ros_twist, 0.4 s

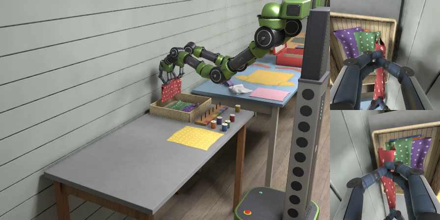R 798 -80 208, 15 0 -99, -99 0 -15, 0, tips 0 -4 140, 12 7 143, -12 4 145. L 799 88 209, 15 0 -99, 99 0 15, 0, tips 0 -10 138, 12 -14 145, -12 -10 144. Base. Camera -449 2118 897, 49 -80 -35, -86 -52 -1

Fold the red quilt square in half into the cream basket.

right_twist: {linear: {x: 0.001, y: 0.001, z: -0.088}, angular: {x: 0.00, y: -0.08, z: 0.00}}
right_gripper: {position: 0.000}
right_thumb: {thumb_x: 0.000, thumb_y: 0.000, thumb_z: 0.000}
right_index: {index_x: 0.000, index_y: 0.000, index_z: 0.000}
right_middle: {middle_x: 0.000, middle_y: 0.000, middle_z: 0.000}
left_twist: {linear: {x: 0.002, y: 0.000, z: -0.086}, angular: {x: 0.01, y: -0.09, z: 0.00}}
left_gripper: {position: 0.000}
left_thumb: {thumb_x: 0.000, thumb_y: 0.000, thumb_z: 0.000}
left_index: {index_x: 0.000, index_y: 0.000, index_z: 0.000}
left_middle: {middle_x: 0.000, middle_y: 0.000, middle_z: 0.000}
cmd_vel: {linear: {x: 0.000, y: 0.000}, angular: {z: 0.000}}
